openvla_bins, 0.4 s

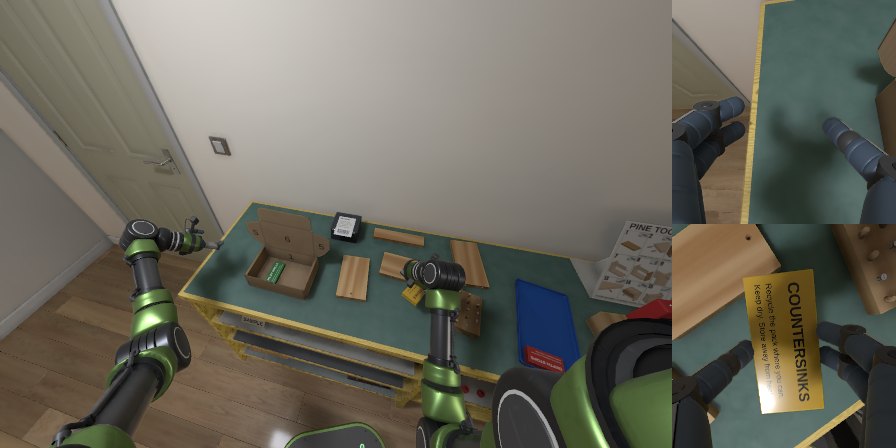R 275 210 808, 28 53 80, 67 49 -56, 50, tips 0 -32 145, 12 34 147, -12 35 146. L -465 55 889, 7 -2 100, 93 36 -5, 65, tips 0 42 145, 12 -41 146, -12 -41 147. Base. Camera 840, 0 -70 -71

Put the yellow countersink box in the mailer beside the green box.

41 119 128 130 109 110 71 128 128 128 128 128 128 128 128 128 128 128 128 128 128 128 133 128 128 128 128 128 128 128 128 128 128 128 128
